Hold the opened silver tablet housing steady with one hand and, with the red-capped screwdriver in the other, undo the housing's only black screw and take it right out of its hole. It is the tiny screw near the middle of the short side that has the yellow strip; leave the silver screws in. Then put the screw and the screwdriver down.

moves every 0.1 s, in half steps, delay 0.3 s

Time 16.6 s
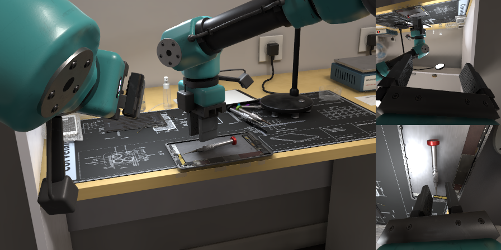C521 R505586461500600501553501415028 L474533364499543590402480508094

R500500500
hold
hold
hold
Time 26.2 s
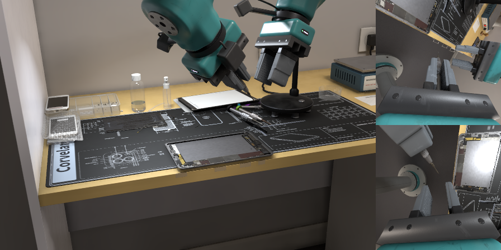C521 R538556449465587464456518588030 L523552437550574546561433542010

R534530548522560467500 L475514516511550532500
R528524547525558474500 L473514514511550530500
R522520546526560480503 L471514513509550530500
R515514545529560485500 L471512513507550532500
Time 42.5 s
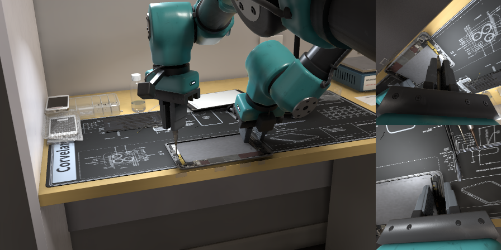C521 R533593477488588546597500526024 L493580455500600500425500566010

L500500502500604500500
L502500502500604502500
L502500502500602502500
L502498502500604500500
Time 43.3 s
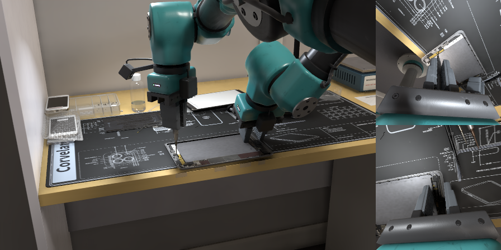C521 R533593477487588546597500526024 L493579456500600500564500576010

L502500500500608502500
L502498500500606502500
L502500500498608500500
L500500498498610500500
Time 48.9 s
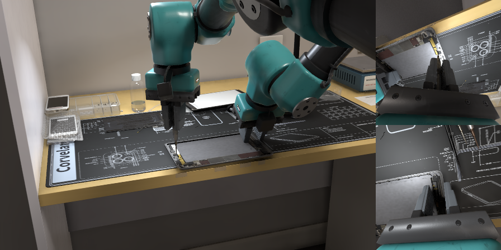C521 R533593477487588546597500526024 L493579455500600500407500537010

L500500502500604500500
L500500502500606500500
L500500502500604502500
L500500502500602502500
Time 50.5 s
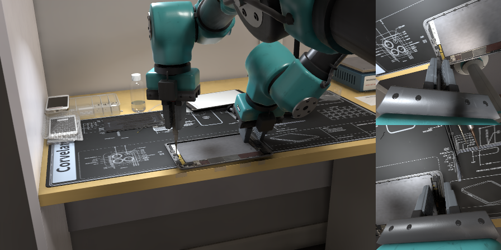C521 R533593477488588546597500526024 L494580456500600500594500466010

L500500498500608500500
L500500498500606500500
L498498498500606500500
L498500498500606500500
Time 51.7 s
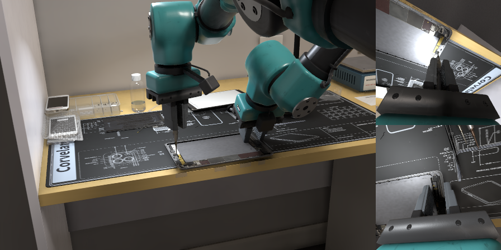C521 R533593477488588546597500526024 L494579455500600500410500456010

hold
L502506500502456500500
L502506500502414500500
L502506502500396500500
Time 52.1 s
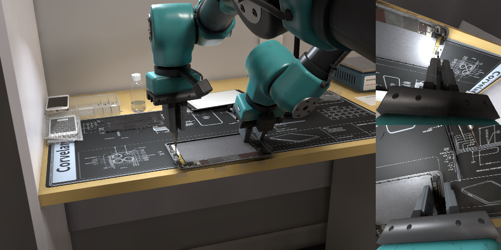C521 R533593477488588546597500526024 L494580455500600500407500463010

L502506502500394500500
L502506502500394500500
L500506502500396500500
L500506502500392500500
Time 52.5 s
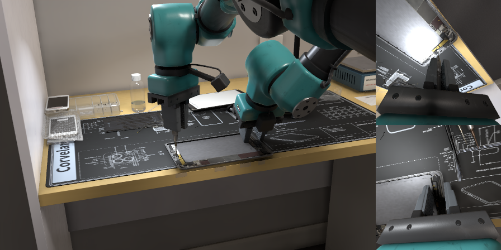C521 R533593477488588546597500526024 L494580455500600500444500417010

L500506502502394500500
L500506502502394500500
L500506502500392500500
L498506502500390500500
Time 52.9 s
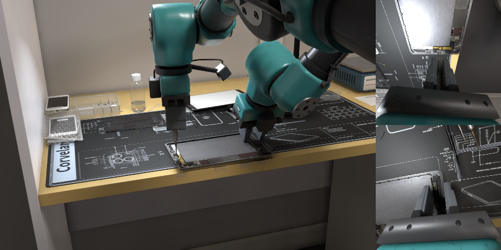C521 R533593477488588546597500526024 L494580456500600500518500402010

L498506500500388500500
L498506500500390500500
L498506500500392500500
L498506500500392500500
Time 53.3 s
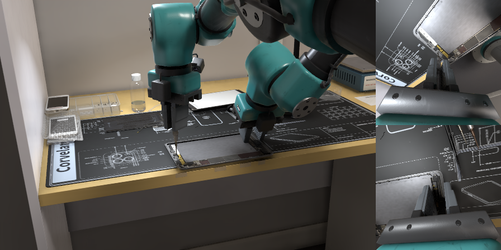C521 R533593477488588546597500526024 L494580456500600500583500444010

L498506498500392500500
L498506498500394500500
L498506498500392498500
L498506498500394498500
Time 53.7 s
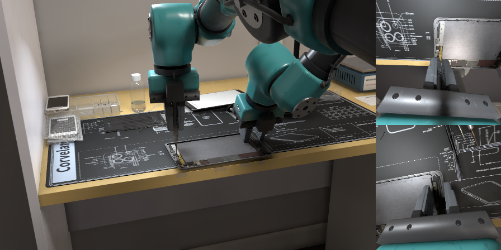C521 R533593477488588546597500526024 L494580456500600500598500519010

L498506498500394500500
L500506498498392500500
L500506498498394500500
L500506498500394500500
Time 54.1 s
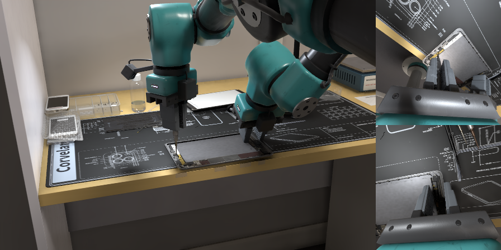C521 R533593477488588546597500526024 L493580456500600501556500583010

L501506496500394500500
L501506496500394498500
L502506498500394498500
L502506498500394500500
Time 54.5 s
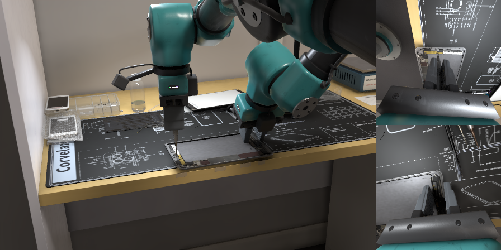C521 R533593477488588546597500526024 L493580456500600500482500598010

L502506498500392500500
L502506498500394500500
L502504500500410500500
L502498500500452500500
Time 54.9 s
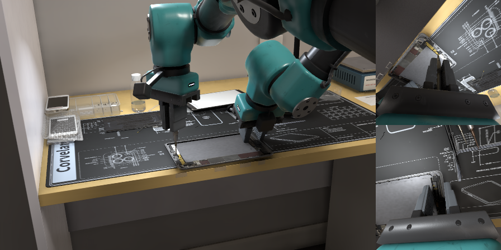C521 R533593477488588546597500526024 L493580455500600500418500558010

L502494500500500500500
L500494500500552500500
L498498500500588500500
L498500502500600500500
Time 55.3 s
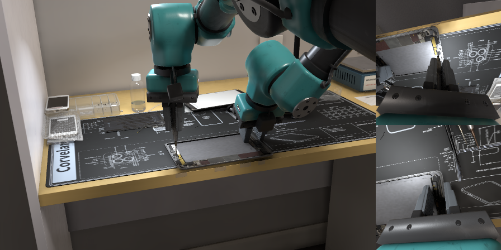C521 R533593477487588546597500526024 L493580455500600500401500512010

L500500502500602500500
L500500502500604500500
L500500502500604500500
L500500500498602500500
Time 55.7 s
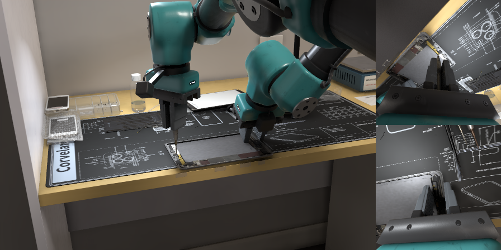C521 R533593477488588546597500526024 L493579455500600500428500569010

L500500500498604500500
L500500502500602500500
L500500502500606500500
L500498502500604500500
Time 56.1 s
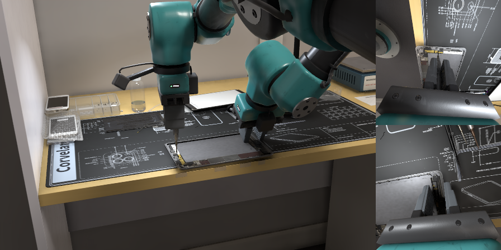C521 R533593477488588546597500526024 L493580456500600500496500600010

L502498502500602500500
L502500500500604500500
L502500500500604500500
L500500500500604500500
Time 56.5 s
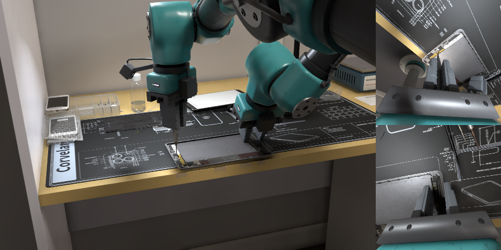C521 R533593477488588546597500526024 L493579456500600500567500574010

L502500500500604500500
L502500500500606500500
L502498500500610500500
L500500500500608500500
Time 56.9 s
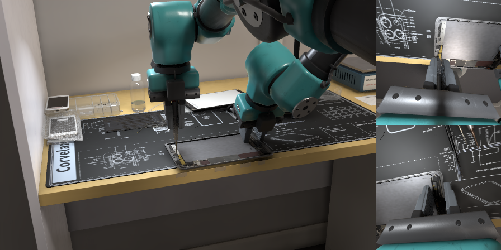C521 R533593477488588546597500526024 L494579456500600500600500506010

L500500498500610500500
L500500498500606500500
L500500498500604500500
L500500498500602500500
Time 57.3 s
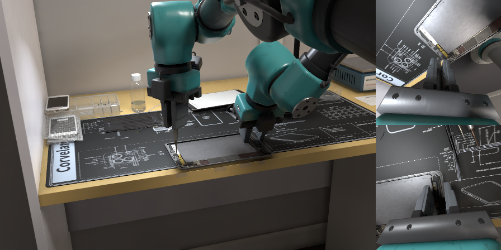C521 R533593477488588546597500526024 L494579456500600500573499431010

L500500498502604500500
L500500500500602500500
L500500498500604500500
L500500498500604500500
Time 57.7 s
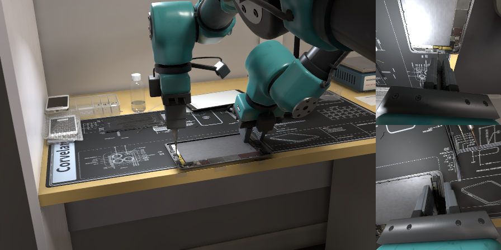C521 R533593477488588546597500526024 L494579456500600500503500400010

L498498498500604500500
L498502500500604500500
L498504500500576500500
L500510500500536500500
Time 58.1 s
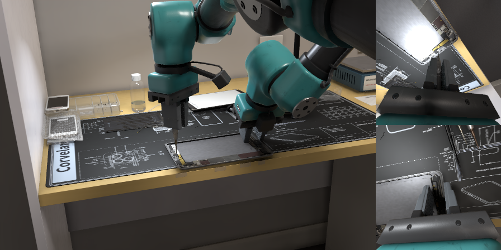C521 R533593477488588546597500526024 L494579455500600500432500426010

L500510500
hold
hold
L502506500500456500500
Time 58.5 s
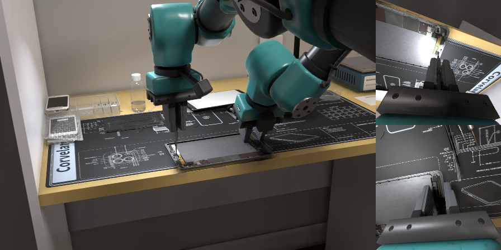C521 R533593477488588546597500526024 L494580455500600500407500463010

L502506500500412500500
L502506500500394500500
L502506502500392500500
L502506502500394500500
L502506502500394500500
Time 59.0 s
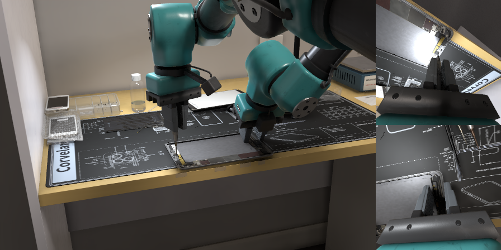C521 R533593477488588546597500526024 L494580455500600500422500437010

L500506502500396500500
L500506502500394500500
L500506500500394500500
L500506500500394500500
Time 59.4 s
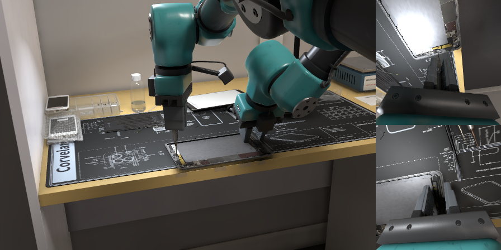C521 R533593477488588546597500526024 L494580456500600500489500401010

L500506500500394500500
L498506500500394500500
L498506500500392498500
L498506500500394498500
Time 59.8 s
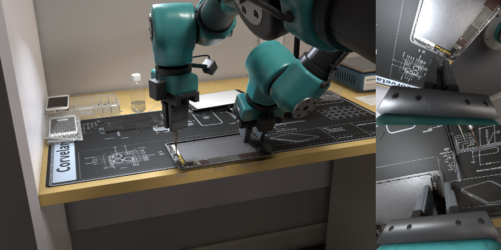C521 R533593477488588546597500526024 L494580456500600500562500421010

L498506500498394500500
L498506500498394500500
L498506498500392500500
L498506498500392500500
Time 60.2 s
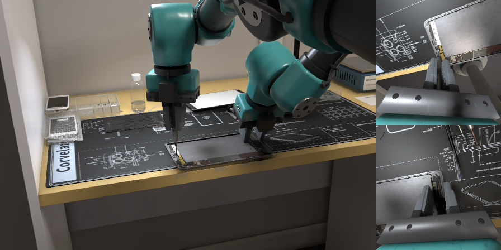C521 R533593477488588546597500526024 L494580456500600501597500477010

L500506498500392500500
L500506498500392500500
L500506498500396500500
L500506498500396498500
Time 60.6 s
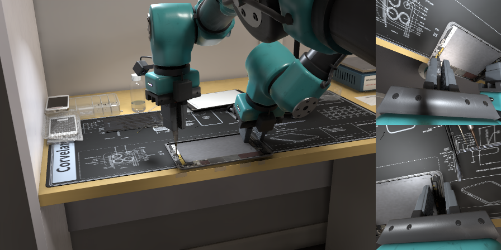C521 R533593477488588546597500526024 L493580456500600500580500560010

L500506498500392498500
L500506498500392498500
L500506498500392500500
L502506498500394500500
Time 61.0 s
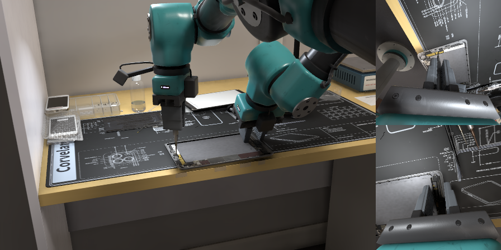C521 R533593477488588546597500526024 L493580456500600500515500599010

L502506498500394500500
L502506498500396500500
L502506498500394500500
L502504498500402500500
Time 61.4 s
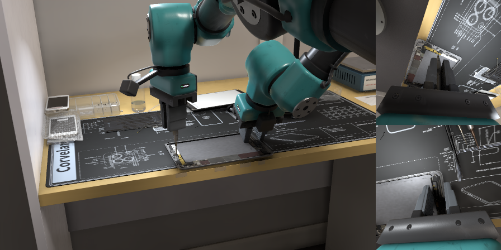C521 R533593477488588546597500526024 L493580455500600500441500580010

L502500500500442500500
L500494500500490500500
L500494500500542500500
L498496500500582500500
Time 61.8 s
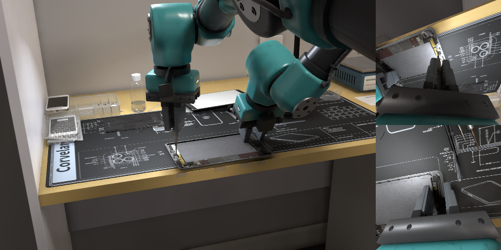C521 R533593477488588546597500526024 L493580455500600500402500518010

L500500502500600500500
L498500502500604500500
L500500502500604500500
L500500502500604500500
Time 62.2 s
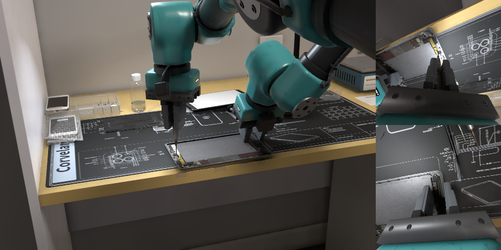C521 R533593477488588546597500526024 L493579455500600500409500541010

L500500502500602500500
L500500500500602500500
L500500500500606502500
L500498502500606502500
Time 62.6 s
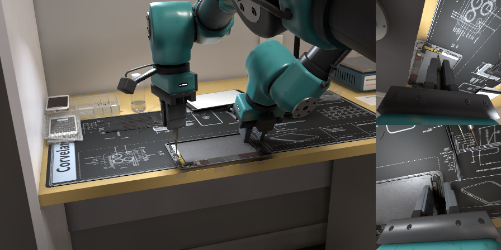C521 R533593477488588546597500526024 L493579456500600500464500593010

L500500502498602500500
L502500502498602500500
L502500500500604500500
L502498500500602500500
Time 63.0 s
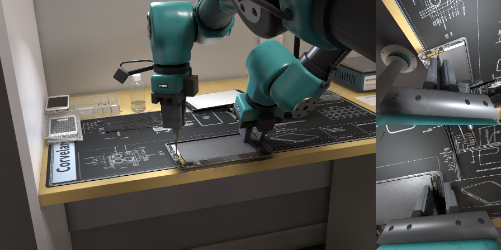C521 R533593477488588546597500526024 L493579456500600500540500592010

L500500500500602500500
L502500500500606500500
L502500500500606500500
L502500500500608500500
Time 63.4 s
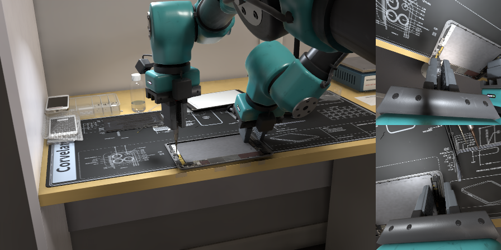C521 R533593477488588546597500526024 L493579456500600500592500539010

L500500500500610500500
L500498498500610500500
L500500498500608502500
L502500498500606502500
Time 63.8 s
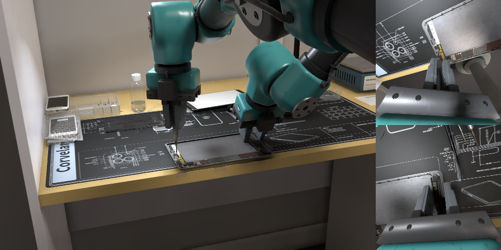C521 R533593477488588546597500526024 L494579456500600500592500462010

L502500498500604500500
L500500498500604500500
L498500498500604500500
L498500500500604500500
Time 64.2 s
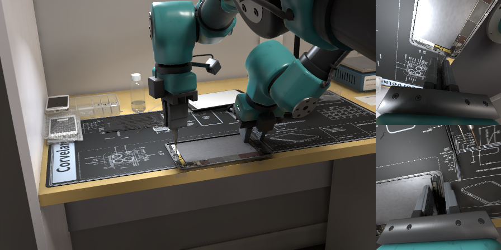C521 R533593477488588546597500526024 L494579456500600500536500407010

L498500500500604500500
L500500498500604500500
L500500498500604500500
L498502500500584500500
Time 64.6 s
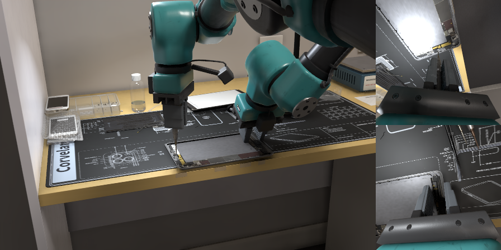C521 R533593477488588546597500526024 L494579455500600500461500408010

L498508500500542500500
L500510500500514500500
hold
hold
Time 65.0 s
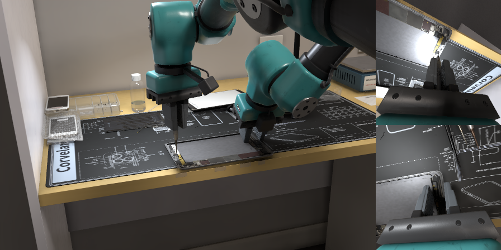C521 R533593477488588546597500526024 L494579455500600500410500457010

L502506500500456500500
L502506500500412500500
L502506502500398500500
L502506502500394500500
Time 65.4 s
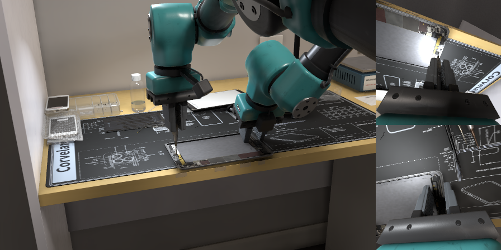C521 R533593477488588546597500526024 L494580455500600500407500463010

L502506502500394500500
L502506502500394500500
L502506502500394500500
L500506500502394500500
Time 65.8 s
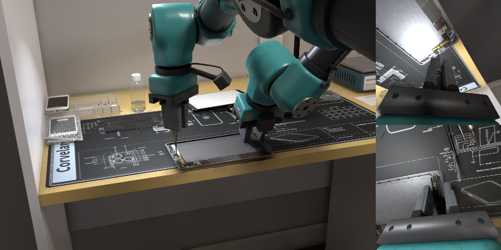C521 R533593477488588546597500526024 L494580455500600500453500412010

L500506500502390500500
L500506502500390498500
L500506502500390498500
L500506502500390500500
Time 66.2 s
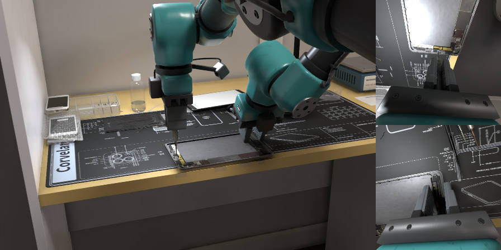C521 R533593477488588546597500526024 L494580456500600500528500404010

L498506500500390500500
L498506500500390500500
L498506500500394498500
L498506500500394500500
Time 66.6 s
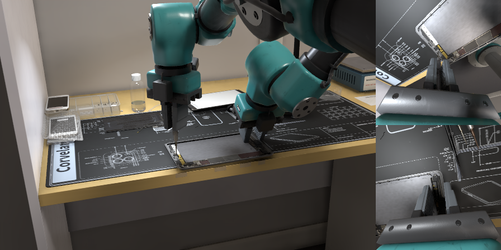C521 R533593477488588546597500526024 L494580456500600500589500454010

L498506500500392500500
L500506498500394500500
L500506498500394500500
L500506498500396500500
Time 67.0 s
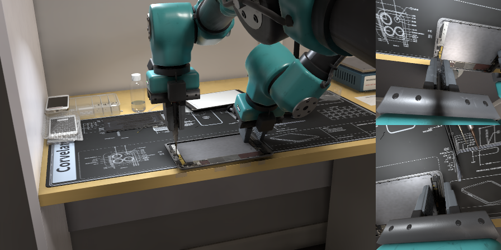C521 R533593477488588546597500526024 L493580456500600500595500532010

L500506498500394500500
L500506498500392500500
L500506498500394498500
L500506498500396498500
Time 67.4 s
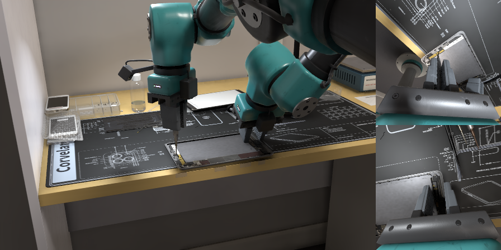C521 R533593477488588546597500526024 L493580456500600500546500589010

L500506498500392500500
L502506498500394500500
L502506498500394500500
L502506498500394500500
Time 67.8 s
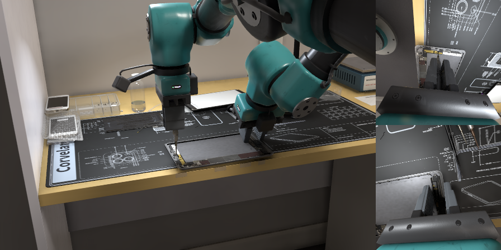C521 R533593477488588546597500526024 L493580456500600500470500595010

L502506498500392500500
L502502498500414500500
L502498498500454500500
L502494500500504500500
